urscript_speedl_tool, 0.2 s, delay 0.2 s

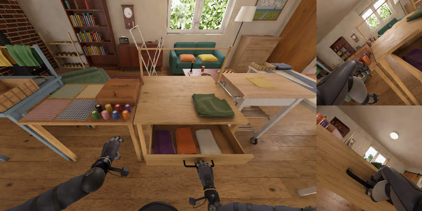R 246 723 257, 0 67 74, 0 -74 67, 0, tips 14 40 123, 21 47 125, 5 46 123, -12 49 119, -27 52 109. L -211 571 284, 0 91 42, 0 42 -91, 62, tips 15 -8 125, 21 -85 126, 4 -85 125, -13 -86 122, -28 -88 110. Base. Head 0 41. Camera 1437, 0 66 75, 100 0 0

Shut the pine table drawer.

speedl(in_tool([0.000, 0.046, 0.055, 0.00, 0.00, 0.00]), a=5) # right
rq_move(255) # right
set_thumb([0.000, 0.000, 0.000]) # right
set_index([0.000, 0.000, 0.000]) # right
set_middle([0.000, 0.000, 0.000]) # right
set_ring([0.000, 0.000, 0.000]) # right
set_little([0.000, 0.000, 0.000]) # right
speedl(in_tool([0.000, 0.000, 0.000, 0.00, 0.00, 0.00]), a=5) # left
rq_move(90) # left
set_thumb([0.000, 0.000, 0.000]) # left
set_index([0.000, 0.000, 0.000]) # left
set_middle([0.000, 0.000, 0.000]) # left
set_ring([0.000, 0.000, 0.000]) # left
set_little([0.000, 0.000, 0.000]) # left
set_base([0.000, 0.000, 0.00])
set_head([0.00, 0.00])
